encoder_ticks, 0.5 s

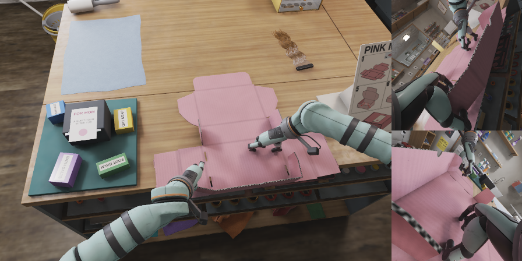R joints 82 40 -73 67 129 -63 -33, 589 -61 861, 1 0 -100, 13 99 0, 30, tips 13 10 91, 13 69 91, 5 37 63. L joints 49 64 -46 121 63 -66 58, 504 164 881, 12 -7 -99, -87 48 -14, 30, tips 13 -10 91, 13 -69 91, 5 -37 63. Torso joints 211. Base. Camera 223 208 1606, 53 -8 -84, -13 -99 1
2982,2504,1214,2811,3512,1331,1670,30,13,10,91,13,69,91,5,37,63,2611,2772,1523,3423,2763,1293,2711,30,13,-10,91,13,-69,91,5,-37,63,211,0,0,2048

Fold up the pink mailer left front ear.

2975,2497,1210,2803,3508,1336,1665,36,16,8,91,11,76,94,5,37,62,2677,2737,1492,3307,2893,1387,2460,30,13,-10,91,13,-69,91,5,-37,63,210,0,0,2048
